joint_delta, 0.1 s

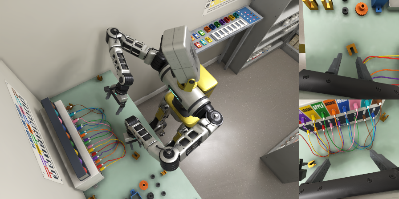R joints 116 58 -108 138 -108 77 -98, 396 -190 222, 50 0 -87, 0 -100 0, 110. L joints 97 10 -111 100 -93 90 -17, 395 61 97, 10 35 -93, 96 -27 0, 39. Torso joints 461. Base. Camera 561 346 1277, -31 -37 -88, -83 56 5

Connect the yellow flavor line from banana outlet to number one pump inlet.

L496498501473525521561503 B500500500
